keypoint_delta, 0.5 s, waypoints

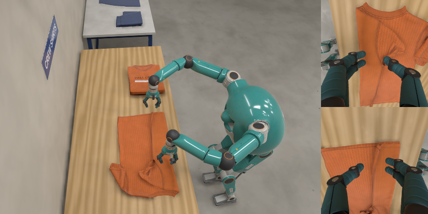R -20 1443 1411, -5 100 1, 99 5 15, 50, tips 0 -34 146, 12 33 147, -12 33 147. L 78 1419 931, -9 100 -2, -98 -10 -15, 40, tips 0 29 145, 12 -28 147, -12 -28 147. Base. Camera 2375, 2 72 70, 100 -3 0

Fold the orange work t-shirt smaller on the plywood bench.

R500500499496500500505500502t500500500i500500500m500500500 L500500500504500501496500499t500500500i500500500m500500500 B555494501
